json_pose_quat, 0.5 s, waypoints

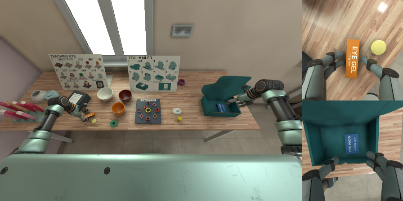R 475 -570 133, 16 -2 -99, -5 -100 2, 66, tips 0 -42 145, 12 41 147, -12 41 147. L 438 490 21, 9 -13 -99, -88 -47 -2, 44, tips 0 31 145, 12 -30 146, -12 -29 147. Base. Head 0 57. Camera 122 0 738, 54 0 -84, 0 -100 0
{"right": {"position": [0.475, -0.570, 0.133], "rotation": [0.010, 0.997, -0.025, 0.079], "gripper": 0.066, "thumb": [0.000, -0.042, 0.145], "index": [0.012, 0.041, 0.147], "middle": [-0.012, 0.041, 0.147]}, "left": {"position": [0.438, 0.490, 0.021], "rotation": [0.031, 0.855, -0.512, 0.071], "gripper": 0.044, "thumb": [0.000, 0.031, 0.145], "index": [0.012, -0.030, 0.146], "middle": [-0.012, -0.029, 0.147]}, "base": [0.000, 0.000, 0.000], "head": [0.000, 1.001]}

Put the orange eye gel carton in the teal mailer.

{"right": {"position": [0.476, -0.570, 0.133]}, "left": {"position": [0.438, 0.489, 0.021], "gripper": 0.029, "thumb": [0.000, 0.023, 0.145], "index": [0.012, -0.022, 0.146], "middle": [-0.012, -0.021, 0.147]}}
